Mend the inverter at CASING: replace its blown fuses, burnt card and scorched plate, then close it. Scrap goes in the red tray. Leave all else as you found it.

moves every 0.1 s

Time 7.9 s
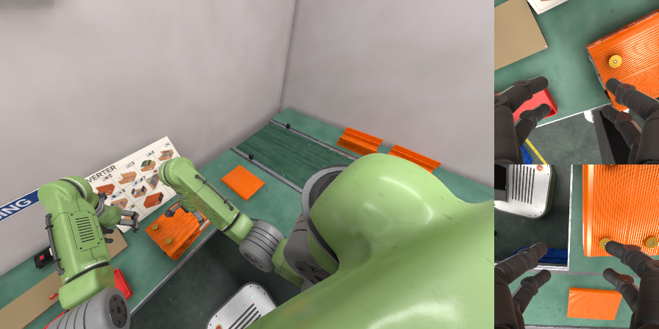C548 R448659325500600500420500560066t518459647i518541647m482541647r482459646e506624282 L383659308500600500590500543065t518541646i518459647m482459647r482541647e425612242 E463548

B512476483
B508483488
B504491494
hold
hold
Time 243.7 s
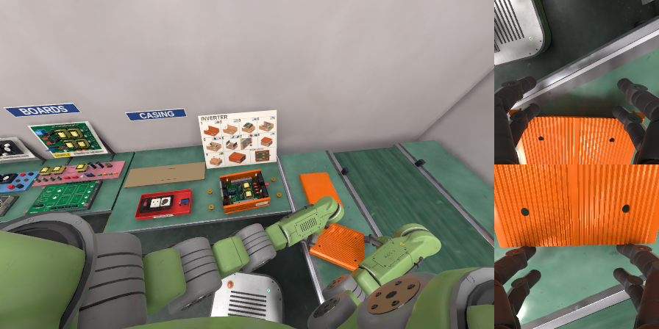C552 R630707283500600499539500592092t518446646i518554647m482554647r482446647e562646246 L568707309500600500539500592092t518554647i518446647m482446647r482554646e501629275 E507552

hold
R492493505501499501500t502499500 L498490501500499499500
R488486512501498501500i500502500 L492483505500498499500
R481475522500496500500 L484472512500496499500
R474466530500495500500 L477464517500495500500
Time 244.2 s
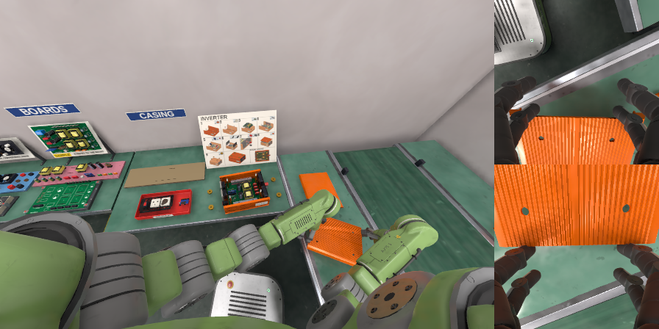C552 R625699290501600500535500594092t519446646i518554646m482554647r482446647e561645247 L563700313500600500535500594092t518554647i518446647m482446647r482554646e496630275 E507552

R470461535500494501500 L472459520500494500500
R467461536500493502500 L469458520500493500500r500501501
R465462537500493502500 L467460520500493500500m500499499
R464464538501493501500t501499500 L465461519500493500500
R461467538501493501500 L464464519500493500500
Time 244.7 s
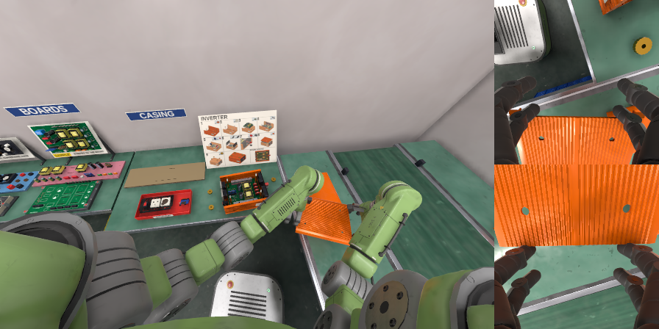C552 R610679309501600500523500597092t519446646i518554646m482554647r482446647e561639252 L545680324500600501523499597092t518554647i518446647m482446646r482554647e485630277 E507552

R459469538500493501500 L462467519500492500500
R456474540500492502500 L459473519499492500500
R453480541501491502500 L457479519499491500500r500501499
R450486541501491501500 L454485519500491500500
R448490541501491501500i500501500 L453489519500491500500
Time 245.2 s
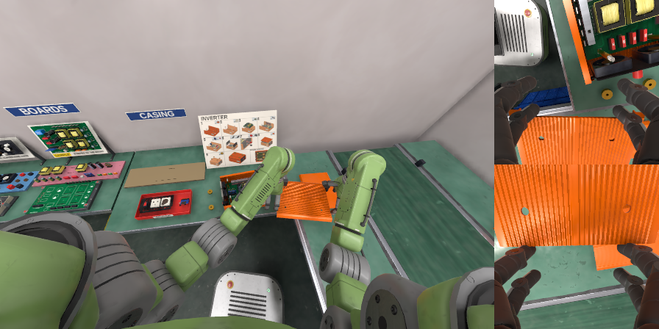C552 R588669331501600499507501600092t519446647i518554646m482554647r482446647e559633263 L521669335500600501507499600092t518554647i518446647m482446646r482554647e474628278 E507552

R446493539501491502500 L451493517500491500500m500499501
R445495537501491502500 L451495516500491500500
R444496535501491501500 L451496514500491500500
R444497534501491501500 L451497513500491500500m500499500
R443498532500491501500 L451497512500491500500
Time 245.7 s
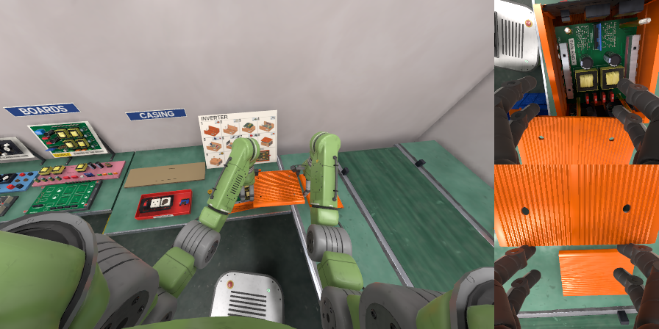C552 R561668351501600499491501600092t519446647i518554647m482554647r482446647e553631277 L494668344500600500491500600092t518554647i518446647m482446647r482554647e463628277 E507552

R444498529500492501500 L453498510500492500500
R450498524501493502500t500499500 L458498508500493500500
R457497518501494502500 L465498505500494500500
R468497512501496501500 L476497503501496500500
R479498506501497501500 L487497501501497500500
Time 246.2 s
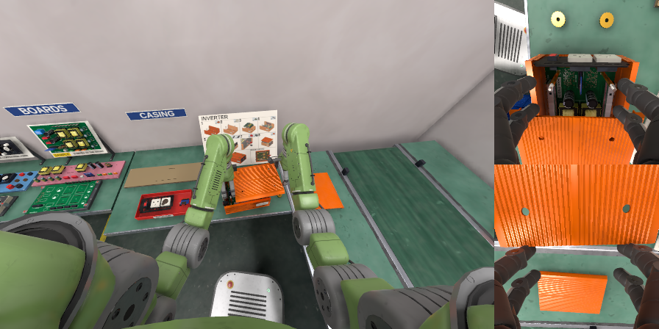C552 R540668361501600500480501598092t518446647i518554647m482554647r482446647e545628288 L475668348500600500480500598092t518554647i518446647m482446647r482554647e457628276 E507552

R489498502t501499500 L496497499m500499499
R495498499
L503498499500500500500
hold
hold
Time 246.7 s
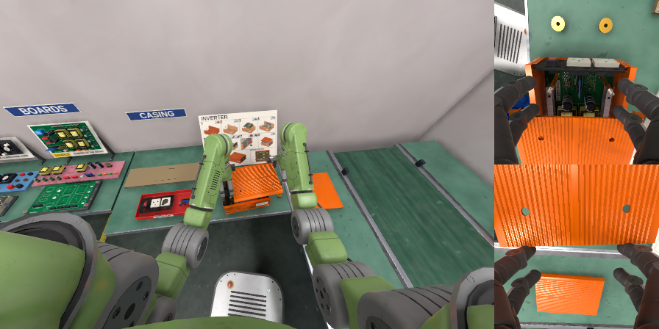C552 R539668362501600500480500598092t518446647i518554647m482554647r482446647e544628288 L473668348500600500479500598092t518554647i518446647m482446646r482554646e456628276 E507552

R486503496500501501500 L491502498500501500500
R475507494 L480506497
R471509494t502499500 L476508497500501499500
R473509494500501501500 L478509497
R480510495 L485511498m500499500
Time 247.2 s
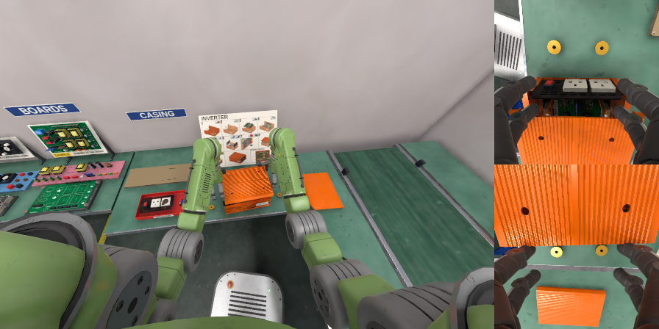C552 R529673360501600500481500598092t519446647i518554647m482554647r482446647e540631287 L463673347500600500481500598092t518554647i518446647m482446646r482554646e453630274 E507552

R487510497 L493511498
R493507498 L500506499
Rt501499499i500501500
hold
Lm500499501
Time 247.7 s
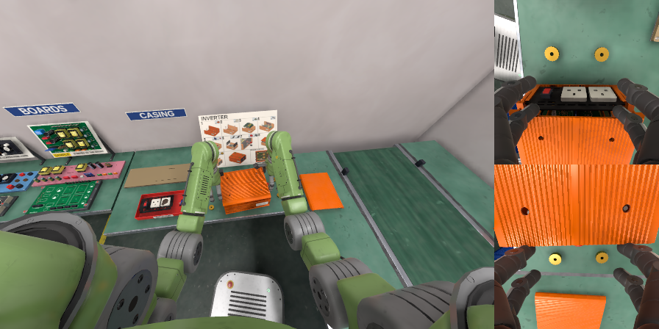C552 R527676360500600500481500598092t519446646i518554647m482554647r482446647e539632286 L461676347500600500481500598092t518554647i518446647m482446646r482554646e452632273 E507552

L503498498
R497500497 L503500498
R497503497 L503502499m500499500
R498504497 L504503499501501499500
R498504498t500499500 L504503499
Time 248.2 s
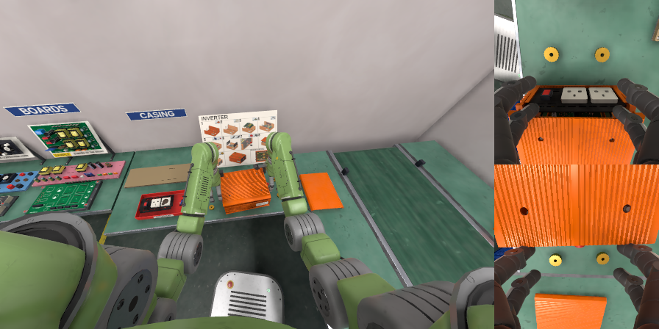C552 R527677360500600500481500598093t519445646i518554647m482554647r482446647e539633286 L461677348500600501482499598092t518554647i518446647m482445647r482554646e452633273 E507552

R497505498t500499501 L503505499500500500500r500502501
R497506498 L503506499m500500499r500501501
R497507498t501500501 L503506499
R498507498 L503506499r500499500
Rt501501500
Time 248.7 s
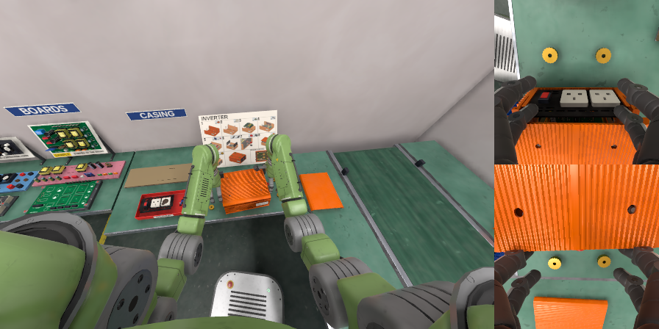C552 R527679360499600500482500598095t518444647i518556646m482554647r482446647e539634286 L461679348500600501481499598092t518554647i518446647m482444646r482556647e452634273 E507552

R500499499t501502500 L500499499
R499499499i500499501 Lm500502501r500498500
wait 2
Ri500498500 Lm500503501
Rt500502500
R498500498 Lm500503500
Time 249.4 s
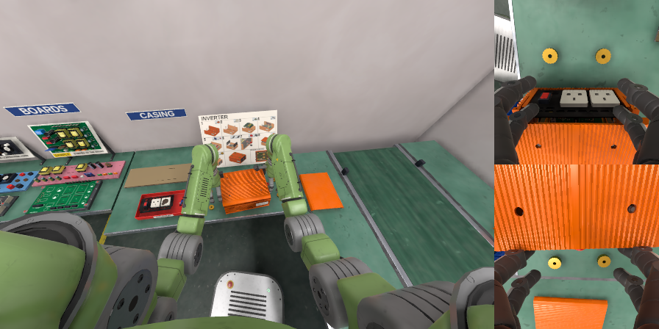C552 R527679360499600500481500598093t519446647i518555647m482554647r482446647e539634286 L460679348500600500482500598092t518554647i518446647m482445647r482555647e452634273 E507552

R497502498i500498500 L501502499
R498504498 L501504499r500498500
hold
hold
Rt500501500i500497500
L502501499
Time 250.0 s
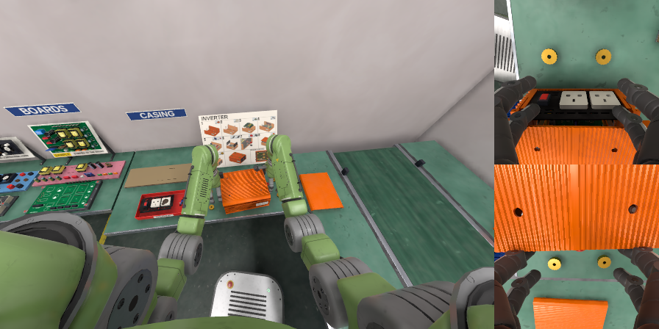C552 R527680360499600500482500598092t518446646i518554646m482554647r482446647e539634286 L460680348500600501481499598092t518554647i518446647m482446646r482554646e452635273 E507552

hold
R500499499 L499497499m500501501
R503494500500500499500 L496493498
R502491500 L497490499
R499490499500500499500t500499500i500500501 L501490499m500499500r500501500
R495494497t500499500i500501500 L505493499
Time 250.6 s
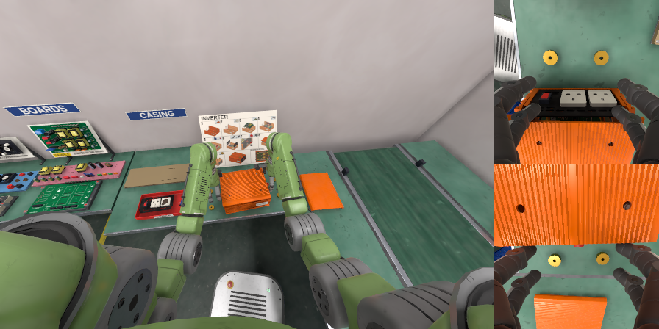C552 R527677360500600500482500598090t518447647i518553647m482554647r482446647e539633286 L460677347500600500482500598092t518554647i518446647m482447647r482553647e452633272 E507552

R493497497 L507497500
Ri500501500 L506499500
Ri500501500
R496498498t501499500 L505497500m500499499r500501500
R495496498i500501500 L505496500
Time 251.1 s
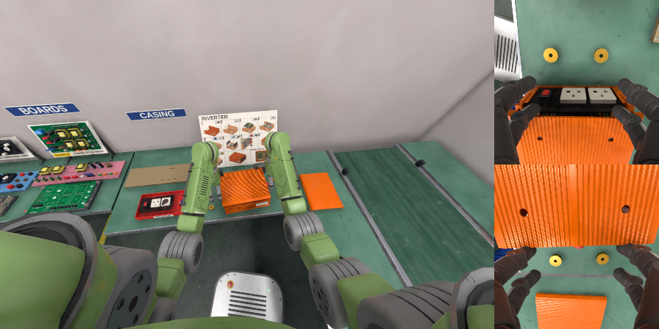C552 R526676360501600500482500598091t517446647i518554647m482554647r482446647e539633286 L461676348499600500481500598092t518554647i518446647m482446647r482553647e452633273 E507552

Ri500502500
Rt502499500 L505497499r500502500
Ri500502499
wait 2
R496498498500499501500 L506498499500499499500
R497498500500498501500t502498500 L508498499m500498500
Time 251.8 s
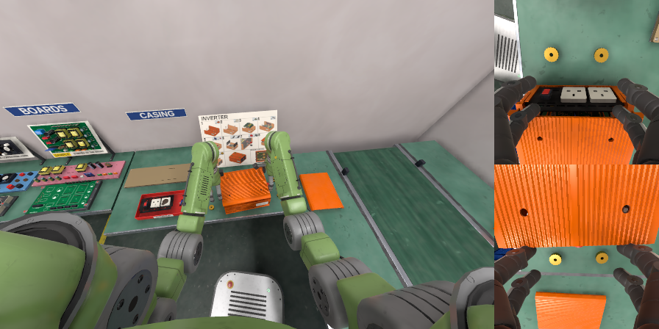C552 R527676360501600500481500598091t518446647i518554646m482554647r482446647e539632286 L461676347499600500481500598092t518554647i518446647m482447646r482554647e453632273 E507552

R497499500 L507498499500499499500
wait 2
Lm500498500r500502499
hold
R495500498t502498499i500503500 L505499499
R495502498 L505501500
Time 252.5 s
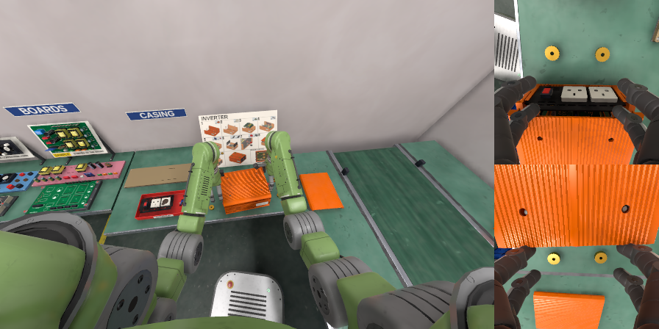C552 R527676361501600500480500598092t518446647i518554647m482554647r482446647e539632287 L461676347499600500480500598092t518554647i518446647m482446647r482554646e453633273 E507552

R496503498 L505503500
R495503498 L505503500
R495503498 L505502500
R495504498 L505502499
R495504497 L505503499
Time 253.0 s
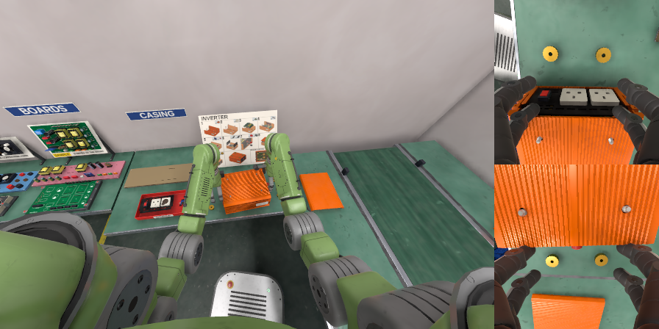C552 R527679361501600500480500598092t519446646i518554647m482554647r482446647e539633287 L461679347499600500480500598092t518554647i518446647m482446647r482554646e453634273 E507552

R495503497t502499500 L505503499r500503500
R495502498 L505501499
hold
hold
R500499498 L501499498r500502500
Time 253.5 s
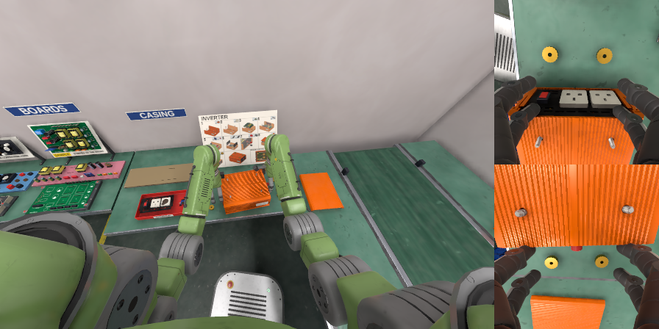C552 R527680361501600500480500598092t519446646i518554647m482554647r482446647e539634286 L461680347499600500480500598092t518554647i518446647m482446647r482555647e453635272 E507552

R504498499 L496498497500499499500m500497499
R507495500500498501500t501498501 L493495497500495500500
R508491500500495500500t499503501i500498500m500498500r500503500 L492493497500490500500t500497500i500502500m500502500r500498500
R509489499500492500500t498510500i500491500m500492500r500508500 L493490500500482500500t500492500i500508500m500509500r500491500
R509489497500488500500t499512500i500488500m500489500r500512500 L493488503500476500500t500489500i500511500m500513501r500488500
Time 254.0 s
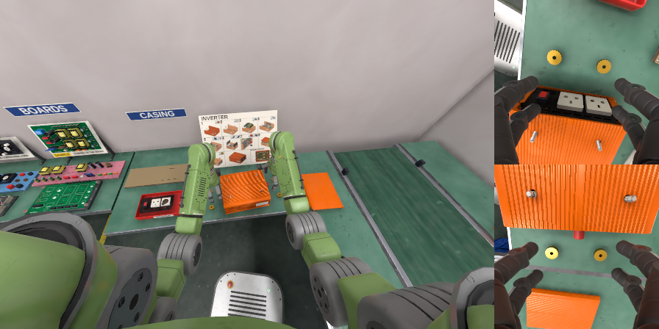C552 R531676361500600500470500596083t519451647i518551646m482549647r482451647e540633287 L458677347500600500460500592082t518549647i518450647m482449646r482551647e452634272 E507552

R510493495500487500500t499509500i500488500m500488500r500512500 L493491506500474500500t500491500i500511500m500513500r500488500
R510497493500487500500t500505500i500488500m500488500r500512500 L491496509500473500500i500511500m500512500r500488500
R510499493499486500500t500503500i500488500m500488500r500512500 L490499511500472500500t500497500i500512500m500512500r500488500
R509500493499486500500t500504500i500488500m500488500r500512500 L490500511500473500500t500496500i500512500m500512500r500488500
R509502494500487500500t500508500i500488500m500489500r500510500 L491500511500473500500t500493500i500512500m500512500r500488500
